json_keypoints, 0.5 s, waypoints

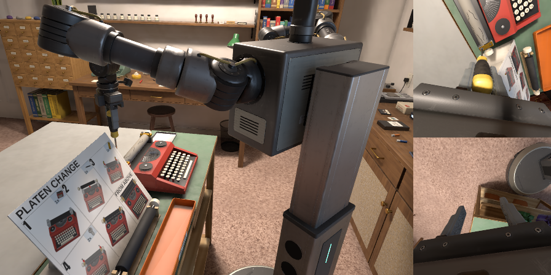R 481 -356 1044, 0 0 -100, -94 35 0, 70. L 484 402 1075, 0 0 -100, -100 -7 0, 29. Base. Camera -442 701 1472, 71 -55 -44, -61 -80 2
{"right": {"points": [481.1, -356.3, 1164.3, 523.1, -371.4, 1044.2, 439.0, -340.2, 1044.4]}, "left": {"points": [483.3, 402.2, 1194.9, 459.4, 400.1, 1074.8, 508.2, 403.4, 1075.0]}, "base": [0.0, 0.0, 0.000]}

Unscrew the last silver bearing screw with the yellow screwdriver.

{"right": {"points": [481.7, -355.8, 1164.5, 523.6, -370.9, 1044.4, 439.6, -339.7, 1044.6]}, "left": {"points": [482.5, 402.5, 1192.9, 479.6, 393.0, 1072.9, 486.6, 411.7, 1072.9]}}
